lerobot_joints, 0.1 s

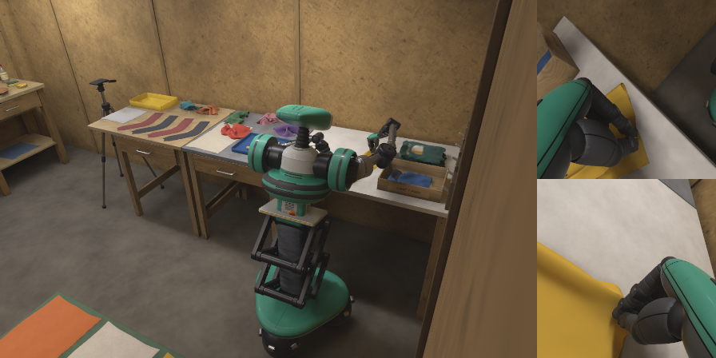R joints 94 26 -63 39 99 -79 -63, 703 -189 33, 0 0 -100, 31 95 0, 0, tips 12 46 123, 21 48 125, 1 52 128, -12 47 121, -28 49 109. L joints 73 28 -63 124 82 -78 -21, 339 -64 33, 3 0 -100, 28 96 0, 0, tips 13 -40 125, 17 -51 125, 6 -45 63, -10 -43 56, -22 -42 51. Torso joints 140. Base. Camera -1395 -652 1164, 74 42 -53, 46 -89 -5
{"right_j1.pos": 94.4, "right_j2.pos": 25.5, "right_j3.pos": -62.7, "right_j4.pos": 39.4, "right_j5.pos": 98.7, "right_j6.pos": -78.6, "right_j7.pos": -63.2, "right_grip.pos": 0, "right_thumb_x.pos": 12.4, "right_thumb_y.pos": 45.8, "right_thumb_z.pos": 122.7, "right_index_x.pos": 21.0, "right_index_y.pos": 48.0, "right_index_z.pos": 124.9, "right_middle_x.pos": 0.8, "right_middle_y.pos": 52.0, "right_middle_z.pos": 127.6, "right_ring_x.pos": -12.3, "right_ring_y.pos": 46.5, "right_ring_z.pos": 121.3, "right_little_x.pos": -27.6, "right_little_y.pos": 49.1, "right_little_z.pos": 109.4, "left_j1.pos": 73.0, "left_j2.pos": 28.0, "left_j3.pos": -63.4, "left_j4.pos": 123.5, "left_j5.pos": 81.9, "left_j6.pos": -77.9, "left_j7.pos": -21.0, "left_grip.pos": 0, "left_thumb_x.pos": 13.0, "left_thumb_y.pos": -39.8, "left_thumb_z.pos": 124.8, "left_index_x.pos": 17.1, "left_index_y.pos": -51.0, "left_index_z.pos": 125.5, "left_middle_x.pos": 6.3, "left_middle_y.pos": -44.8, "left_middle_z.pos": 63.0, "left_ring_x.pos": -10.2, "left_ring_y.pos": -42.8, "left_ring_z.pos": 55.7, "left_little_x.pos": -21.9, "left_little_y.pos": -41.8, "left_little_z.pos": 50.9, "t1.pos": 140.3, "forward.pos": 0.0, "left.pos": 0.0, "turn_left.pos": 0.0}

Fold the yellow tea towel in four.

{"right_j1.pos": 94.3, "right_j2.pos": 27.1, "right_j3.pos": -62.3, "right_j4.pos": 41.0, "right_j5.pos": 98.8, "right_j6.pos": -79.3, "right_j7.pos": -62.9, "right_grip.pos": 0, "right_thumb_x.pos": 18.9, "right_thumb_y.pos": 71.8, "right_thumb_z.pos": 108.5, "right_index_x.pos": 18.8, "right_index_y.pos": 31.5, "right_index_z.pos": 116.4, "right_middle_x.pos": 4.4, "right_middle_y.pos": 39.6, "right_middle_z.pos": 120.1, "right_ring_x.pos": -12.3, "right_ring_y.pos": 46.6, "right_ring_z.pos": 121.4, "right_little_x.pos": -27.0, "right_little_y.pos": 48.6, "right_little_z.pos": 109.3, "left_j1.pos": 73.7, "left_j2.pos": 26.4, "left_j3.pos": -63.7, "left_j4.pos": 123.0, "left_j5.pos": 81.5, "left_j6.pos": -78.2, "left_j7.pos": -19.9, "left_grip.pos": 0, "left_thumb_x.pos": 18.9, "left_thumb_y.pos": -72.5, "left_thumb_z.pos": 108.1, "left_index_x.pos": 23.3, "left_index_y.pos": -20.4, "left_index_z.pos": 107.9, "left_middle_x.pos": 6.3, "left_middle_y.pos": -44.6, "left_middle_z.pos": 63.0, "left_ring_x.pos": -10.3, "left_ring_y.pos": -42.9, "left_ring_z.pos": 55.5, "left_little_x.pos": -21.5, "left_little_y.pos": -41.7, "left_little_z.pos": 51.0, "t1.pos": 140.3, "forward.pos": 0.1, "left.pos": 0.2, "turn_left.pos": 0.0}
